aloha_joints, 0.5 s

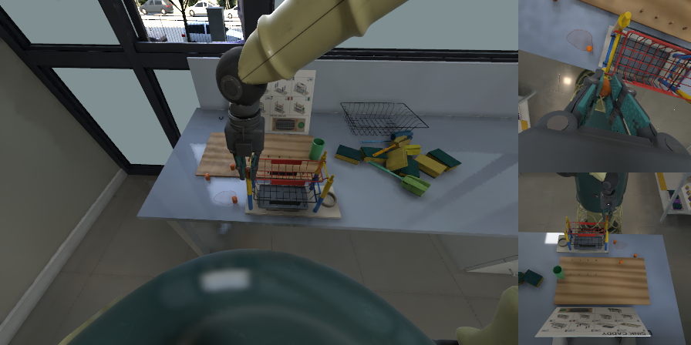R joints 153 11 58 128 -37 -52 72, 426 92 226, 0 0 -100, 11 -99 -1, 14. Torso joints 480. Camera 127 13 575, 64 11 -76, 16 -99 0
[2.668, 0.197, 1.004, 2.231, -0.645, -0.907, 1.248, 0.13, 0.480]

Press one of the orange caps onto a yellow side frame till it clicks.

[2.656, 0.182, 0.991, 2.241, -0.663, -0.878, 1.260, 0.00, 0.481]
